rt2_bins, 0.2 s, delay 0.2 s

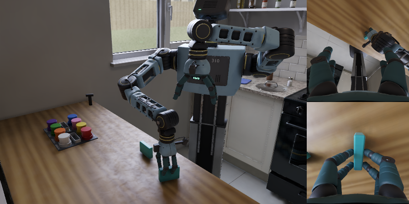R 489 -81 54, 0 0 -100, 76 65 0, 19, tips 19 -15 131, 19 20 131, -19 18 132, -19 -17 132. L 485 20 378, 0 0 -100, 0 -100 0, 112, tips 19 66 131, 19 -66 131, -19 -66 131, -19 66 131. Base. Camera 1255 165 648, -87 -34 -35, -36 93 0

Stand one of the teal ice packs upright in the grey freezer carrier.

0 124 114 147 128 128 113 252 128 128 128 128 127 127 128 128 128 128 129 128 128 128 128 128 128 128 0 128 128 128 128 128 128 128 128 128 128 128 128 128 128 128
